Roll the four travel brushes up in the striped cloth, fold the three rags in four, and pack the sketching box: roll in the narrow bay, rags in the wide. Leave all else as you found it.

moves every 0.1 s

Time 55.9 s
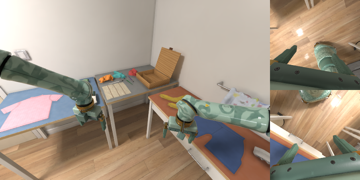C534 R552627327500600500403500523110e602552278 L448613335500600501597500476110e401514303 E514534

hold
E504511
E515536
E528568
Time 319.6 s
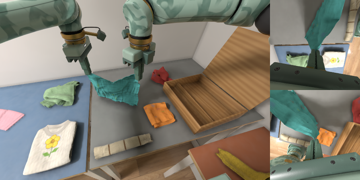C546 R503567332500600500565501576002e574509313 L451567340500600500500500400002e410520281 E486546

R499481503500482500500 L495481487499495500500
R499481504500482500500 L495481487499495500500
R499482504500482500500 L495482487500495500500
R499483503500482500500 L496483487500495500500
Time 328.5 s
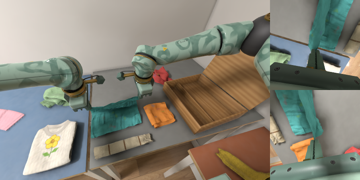C546 R506599333496599515473485595002e577524317 L449599318496599515527515405002e391532272 E486546

R502511481506499501500 L503512480506499501500
R502512482506499501500 L503513481506499501500
R502513483506499502500 L503513482506499501500
R503514484506499502500 L502513483506499502500
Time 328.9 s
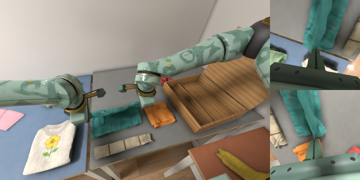C546 R507605326494597523472476593002e578526317 L450605310494597524528524407002e389535270 E486546

R503515485505499501500 L502514484505499502500
R502515486505499501500 L502516485505500501500
R501516487506500501500 L503516486505500501500
R501516488506500501500 L502516488506499501500
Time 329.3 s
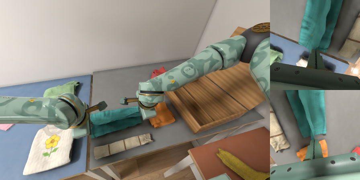C546 R508612321492595531472468591002e577529318 L451612304492595531528532409002e388538270 E486546

R501515490505499501500 L502515490506499501500
R502514492504499501500 L501515491505499501500
R501513493504500501500 L501513492504500501500
R501513494504500501500 L501513494503500501500
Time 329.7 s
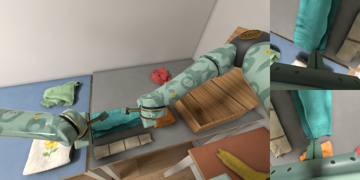C546 R508618318491593537472462588002e575533319 L452618301491592537528538412002e389544270 E486546

R500512495503500501500 L501513495503500501500
R500512496503500501500 L501512496503500501500
R500510497503500501500e493507501 L501510497503500501500
R500506498e495502501 L501507498
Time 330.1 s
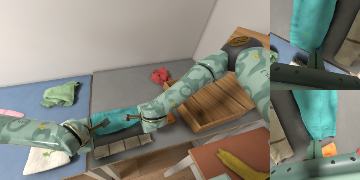C546 R508623317489591541472458587002e572537319 L452623299490591540528542413002e390548271 E486546

L500502499501500500500
hold
hold
R500499500500500500510 L500499500500500500510
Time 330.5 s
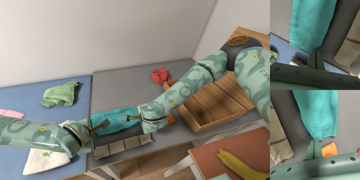C546 R508623317489591540472458587002e572537319 L452623299490591541528542414002e390549271 E486546

R500499500500500500516 L500499501500500500516
R500498501 L500498501
R501496500500500500503 L500496500500500500503
R501491500499500500500 L500491499499499500500
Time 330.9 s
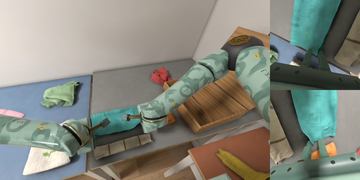C546 R508622317489591540472459587021e572537319 L452622300490591541528542414021e390548270 E486546

R501486500498500499503 L500486499498498499503e499485501
R501480500497500499500 L501480499497498498500
R501477500497500499500 L501477499497498498500
R501483500 L501484499498499499500
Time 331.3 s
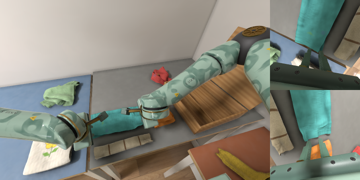C546 R509614317490593537472462588024e575531318 L452614299491592537531538413024e389541271 E486546

L500494500
hold
hold
R507488510498500500500 L507494504498494498500
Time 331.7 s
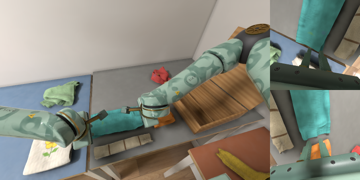C546 R509613317491593536472463588024e575530318 L452613300491593536532537413024e389540270 E486546

R514477519497500499503 L515488509496487496503
R518472525496501499500 L520486512496484495500
R517474525496501499500 L519487512496484495500
R515475524497500499500 L518488511496485495500
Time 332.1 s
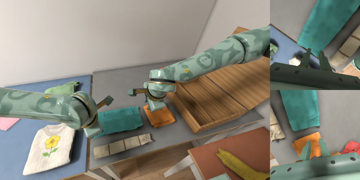C546 R516602327492595531472468591027e586524314 L460608305490595528553529420027e396536276 E486546

R515476524497500499500 L519489511496485495500
R516480524496501499500 L520491511496485495500
R515483524496501499500 L519493512496485495500
R514486524497501499500 L519495512496485495500
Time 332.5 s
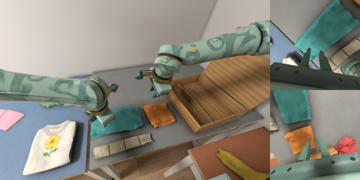C546 R522594337493596525472474592027e593520309 L468605309492598520571520433027e404532280 E486546

R514489523497501499500 L519497511496485495500
R514492524497501499500 L520498511497484496500
R513494524498500499503 L520500512498483498500
R513495525499500499500 L520501512498483499500
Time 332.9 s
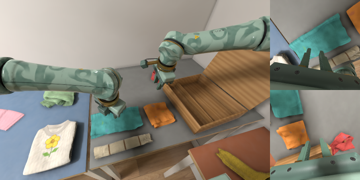C546 R527591347494597522473478593030e596520308 L476604314492599514586514451027e413531285 E486546

R513496524499501499500 L521501512498484499500
R513496525 L522501512498484499500
R512496525499501500500 L521501512498483499500
R512496524499501500500 L521502512499483499500
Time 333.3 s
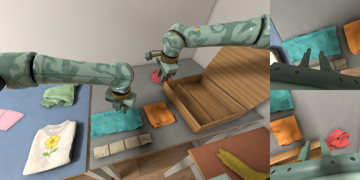C546 R533589358495598520474479594030e595520308 L485605320491599509596511473027e424531288 E486546

R511497523499501499500 L521502512499484499500
R510497522499501499500 L520503511498484499500
R509498522499501500500 L519503510498483499500
R507498520499501500500 L518504509498483499500
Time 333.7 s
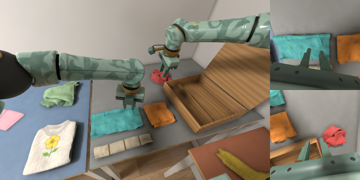C546 R537588367495598518475482595030e593521310 L494607324490599503599510496027e436532290 E486546

R507499518499501500500 L517504507499484499500
R505500517 L516505507499486500500
R504502515500500499500 L515506506500488500500
R504504514 L514508506500490500500
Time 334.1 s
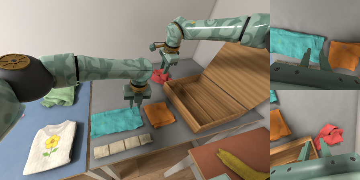C546 R539589374496599516475483595030e589522312 L500609327490600500598509516027e445535290 E486546

R503505512500500500500 L512510505500490501500
R502506512 L512512504499490501500
R502507510 L511511503500491500500
R501505506 L506507502500494500500
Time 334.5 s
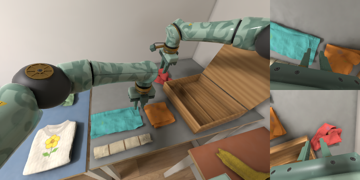C546 R540592379495599516475483595030e586525314 L505614329490599497595511529027e453539290 E486546

L502502500
R500499499
hold
L500501499
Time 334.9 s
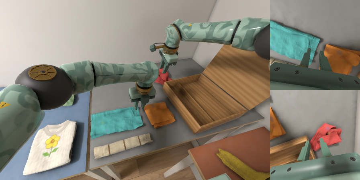C546 R540592379495599517475483595030e586525314 L505614329490599497595511530027e454540290 E486546

L500507495500502499500
L500513491500503499500
L500516488500503499500
L501516488500503499500
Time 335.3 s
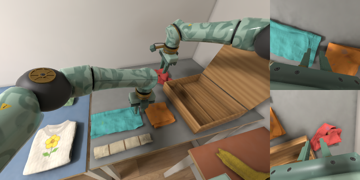C546 R540592379495599517475483595030e586525314 L505620326491600497596510526027e453542290 E486546

L500516492
L500515497500501499500
L500511499
L500507500500500500497
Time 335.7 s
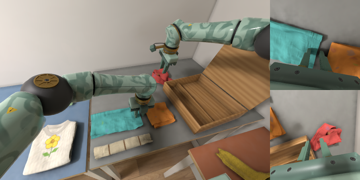C546 R540592379495599517475483595030e586525314 L505625324492600497596509525025e452545290 E486546

L499503499
L498501499500500500496
L497501499
L496501499500500500495
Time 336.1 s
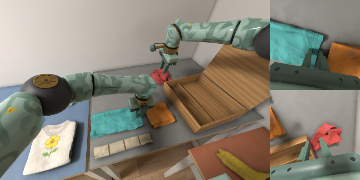C546 R540592379495599517475483595030e586525314 L505626324492600498596508525015e451546290 E486546

L495501499
L496501499500500501495
L497501499
L497501499500500500496
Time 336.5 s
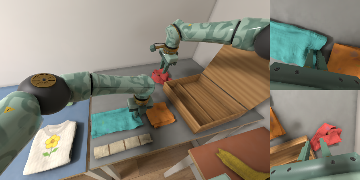C546 R540592379495599517475483595030e586525314 L503625324491600498596509525010e450545290 E486546

L497501499
L497501499500500500495
L497501499
hold
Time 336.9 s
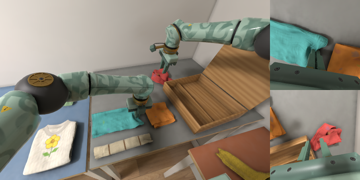C546 R540592379495599517475483595030e586525314 L502625324492600498596509525002e449545290 E486546

L498501499
hold
hold
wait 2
L498495499499500503500
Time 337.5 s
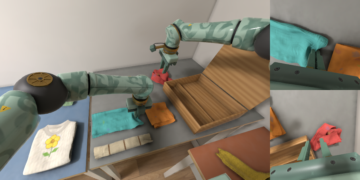C546 R540592379495599517475483595030e586525314 L502625324492600498596509525002e449545290 E486546

L497488499499500506500
L497484499499500505500
L497482499499500503500
L496482499499500503500
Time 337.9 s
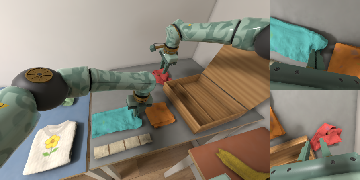C546 R540592379495599517475483595030e586525314 L501620323485599496596515525002e450541290 E486546

L496483499
L498490499
L499496499
hold
hold
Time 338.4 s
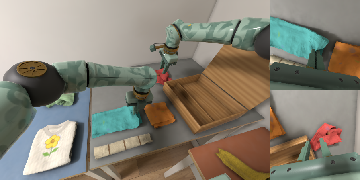C546 R540592379495599517475483595030e586525314 L500615323484599496595517525002e450538290 E486546

L500500500500500501500
hold
L500503502500500499500
L501508505501499497500
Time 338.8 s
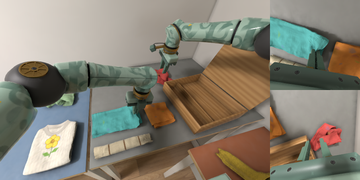C546 R540592379495599517475483595030e586525314 L500616324483599496595517525002e451539290 E486546

L501511507502498497500
L501512508502497497500
L501510506501498497500
L502508503501499497500
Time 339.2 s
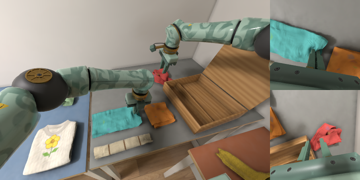C546 R540592379495599517475483595030e586525314 L500621327488599497595512528002e450543290 E486546

L502508501501500497500
L502508501501500497507
L502505501
L503502500500500500512
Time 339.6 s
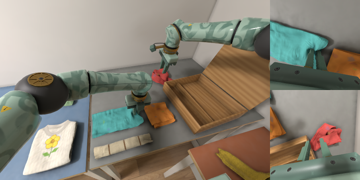C546 R540592379495599517475483595030e586525314 L501624327492600498596509528009e449545290 E486546

L504500500500500500500
L504499500500500500509
L504499500
L504499500
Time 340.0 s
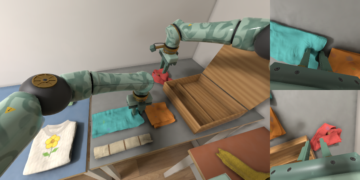C546 R540592379495599517475483595030e586525314 L503624328491600498596509528028e451546290 E486546

hold
hold
hold
L500504499
